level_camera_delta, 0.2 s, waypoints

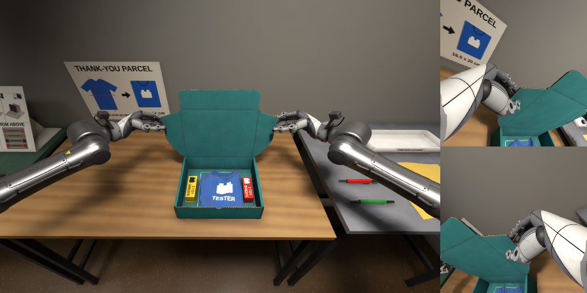R 201 397 552, -93 34 13, 14 0 99, 24, tips 15 31 134, 25 71 135, 6 73 135, -11 73 131. L -206 397 552, 93 35 12, 13 0 -99, 14, tips 17 -39 131, 24 -69 134, 7 -71 134, -11 -73 132. Base. Head 0 42. Camera 1444, 0 67 74, 100 0 0

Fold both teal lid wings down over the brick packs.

R494500500500500500501t500497500i500502500m500498500r500500500 L506500500500500500505t498506502i501498501m500500501r500500500
